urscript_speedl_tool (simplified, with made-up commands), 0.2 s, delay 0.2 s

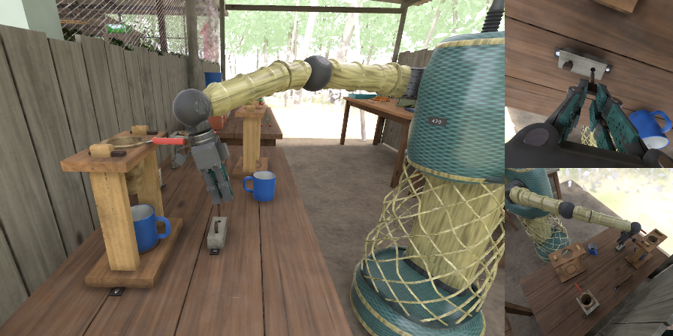R -75 308 602, 28 96 0, -1 0 100, 15. Base. Camera 1187, 1 36 93, 100 -2 0

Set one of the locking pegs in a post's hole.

speedl(in_tool([-0.039, 0.028, -0.033, 0.01, 0.12, -0.01]), a=5)
rq_move(236)
set_base([0.000, 0.000, 0.00])
